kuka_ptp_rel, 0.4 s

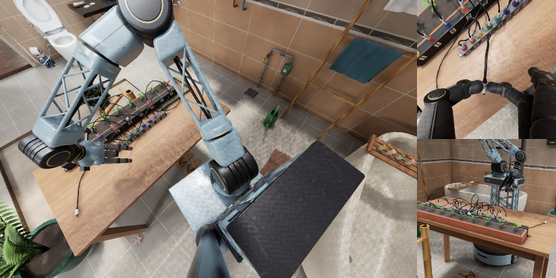R joints 5 45 75 119 -71 70 -132, 492 389 210, 32 -12 -94, -52 -85 -7, 6, tips 0 -18 159, 30 96 176, 0 11 159, -30 95 176. Torso joints 498. Base. Camera -8 163 832, 39 -30 -87, -61 -79 0

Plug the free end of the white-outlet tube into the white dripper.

PTP_REL {A1 -2.12, A2 -3.39, A3 -10.23, A4 3.52, A5 -22.43, A6 2.42, A7 0.81}
GRIP(0.0)
SET_index({index_x 0.0, index_y -2.6, index_z 0.1})
